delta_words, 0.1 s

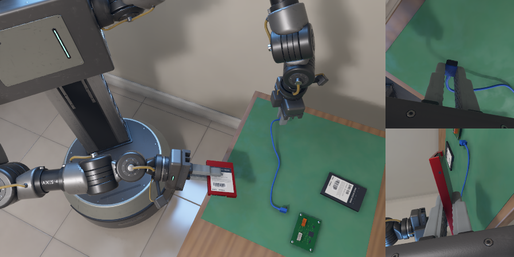R 0 778 345, 96 27 -2, -27 95 -19, 9. L 198 817 532, -3 100 -1, 10 -1 -99, 14. Camera 1674, -6 85 53, 100 7 0

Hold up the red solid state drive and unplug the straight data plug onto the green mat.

R right 0 tipaway 0 close 9 L right 24 down 19 away 13 cw 7 tipright 2 close 14
